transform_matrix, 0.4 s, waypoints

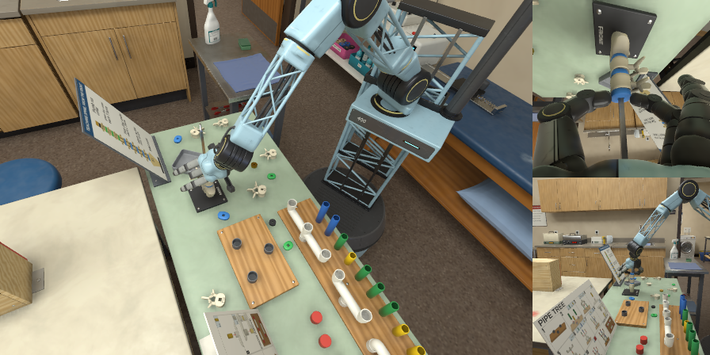R 705 -385 167, -9 -58 -81, 96 -27 9, 28, tips 0 -28 158, 30 100 173, 0 24 160, -30 102 173. Base. Camera 1106 129 934, -53 -34 -78, -62 78 8
matrix: 0.269 0.959 -0.090 0.705 0.767 -0.270 -0.581 -0.385 -0.582 0.087 -0.809 0.167; gripper: 0.028; thumb: 0.000 -0.028 0.158; index: 0.030 0.100 0.173; middle: 0.000 0.024 0.160; ring: -0.030 0.102 0.173
base: 0.000 0.000 0.000

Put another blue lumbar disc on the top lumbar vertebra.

matrix: 0.270 0.959 -0.088 0.705 0.767 -0.270 -0.582 -0.386 -0.582 0.089 -0.808 0.168; gripper: 0.048; thumb: 0.000 -0.036 0.159; index: 0.030 0.118 0.162; middle: 0.000 0.035 0.160; ring: -0.030 0.118 0.162
base: 0.001 0.000 0.001
